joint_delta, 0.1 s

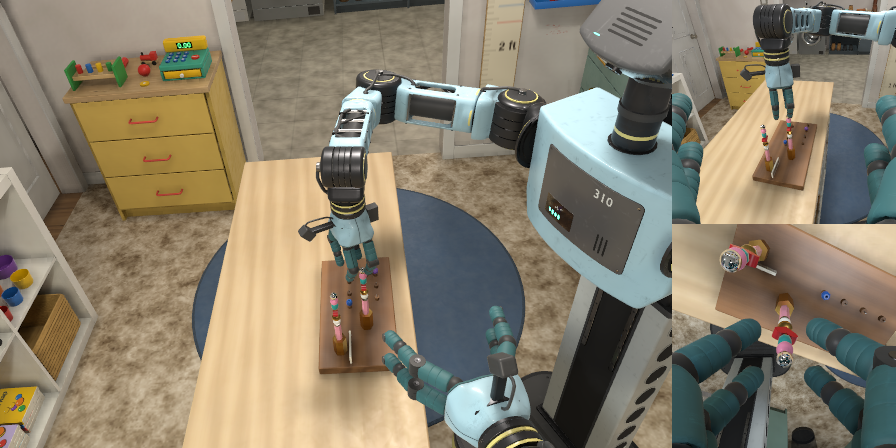R joints 95 50 -85 108 96 -97 149, 453 -186 213, 0 0 -100, -2 -100 0, 28, tips 19 -22 131, 19 22 131, -19 22 131, -19 -22 131. L joints 51 36 -12 85 -52 93 -145, 483 155 407, -14 -99 -10, -99 15 -8, 112, tips 19 66 131, 19 -66 131, -19 -66 131, -19 66 131. Torso joints 705. Base. Camera 720 483 943, -26 -71 -66, -91 41 -9

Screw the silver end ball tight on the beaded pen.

R532520531536544457525501i500500500m500500500r500500500 L500500500501500500500500 B500500500
